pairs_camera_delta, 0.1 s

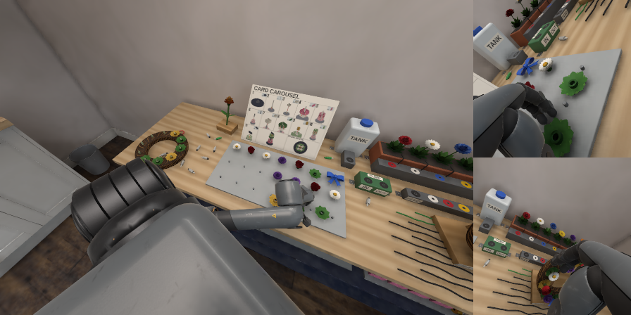R 552 121 198, 0 64 76, 71 -54 46, 96, tips 17 -13 122, 29 106 123, 6 107 125, -18 107 121. L 251 199 645, 0 65 76, -85 40 -34, 63, tips 16 -8 123, 27 -87 125, 6 -86 124, -13 -40 66. Base. Head 45 50. Camera 649, 0 -64 -76

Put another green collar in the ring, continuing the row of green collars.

R: position x=+0 y=+0 z=+0 thumb thumb_x=+0 thumb_y=+0 thumb_z=+0 | L: position x=+1 y=+1 z=+1 rotation rx=+0.1 ry=+0.1 rz=+0.0 grip=+1 thumb thumb_x=+0 thumb_y=+0 thumb_z=+0 index index_x=+0 index_y=+0 index_z=-1 middle middle_x=+0 middle_y=+0 middle_z=+0 ring ring_x=+0 ring_y=+0 ring_z=+0 | base forward=+0 left=+0 turn_left=+0.0 | head pan=-0.1 tilt=+0.0
